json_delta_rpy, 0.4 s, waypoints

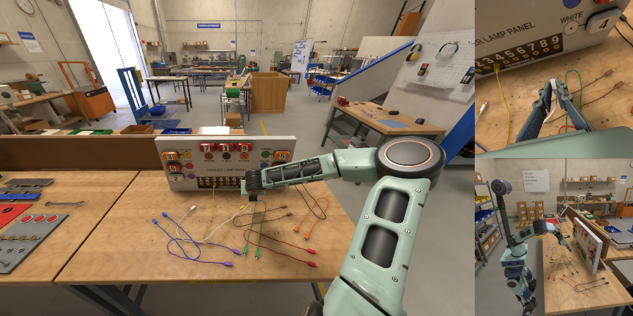R 557 70 140, 57 -2 -82, -1 -100 1, 13. Base. Head 0 34. Camera 7 134 728, 83 0 -56, 0 -100 0

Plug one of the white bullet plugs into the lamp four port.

{"arm": {"position": {"x": 92.7, "y": -53.7, "z": 1.0}, "rotation": {"roll": -0.4, "pitch": -0.2, "yaw": 0.7}, "grip": 0.00}, "base": {"forward": 0.1, "left": 0.0, "turn_left": 0.0}}
